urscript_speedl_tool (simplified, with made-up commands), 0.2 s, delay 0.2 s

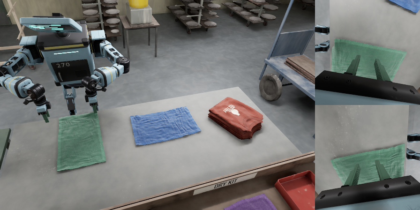R -684 996 987, 2 100 -6, -30 6 95, 45. L -398 996 1079, 2 100 -5, 30 -6 -95, 42. Base. Camera 2004, 2 66 75, 100 -3 0

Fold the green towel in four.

right: speedl(in_tool([-0.017, -0.020, 0.051, -0.03, 0.02, 0.00]), a=5)
right: rq_move(151)
left: speedl(in_tool([-0.009, 0.019, 0.044, 0.04, -0.02, 0.00]), a=5)
left: rq_move(157)
set_base([0.000, 0.000, 0.00])
